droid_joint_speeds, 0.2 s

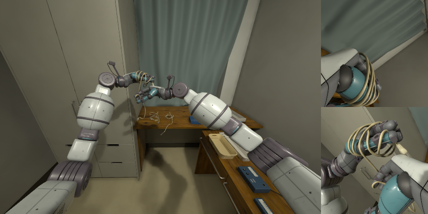R joints 88 28 -54 89 96 -44 51, 781 129 570, -29 89 -36, 94 33 5, 56, tips 21 20 153, 29 95 155, 6 96 155. L joints 76 16 -11 84 79 -65 54, 856 55 674, -10 -99 -9, -99 10 -3, 0, tips 14 -49 153, 30 -60 154, 6 -62 153. Torso joints 519. Base. Head 0 23. Camera 179 1 769, 92 0 -39, 0 -100 0

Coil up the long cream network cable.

[-0.02, 0.03, 0.10, -0.15, 0.14, -0.12, -0.22, 0.48, 0.000, 0.000, 0.000, 0.004, 0.006, 0.002, 0.000, 0.000, 0.000, 0.00, 0.00, 0.01, 0.00, 0.00, 0.00, 0.00, 1.00, 0.000, 0.000, 0.000, 0.000, 0.000, 0.000, 0.000, 0.000, 0.000, 0.000, 0.000, 0.000, 0.00, 0.00, 0.00]
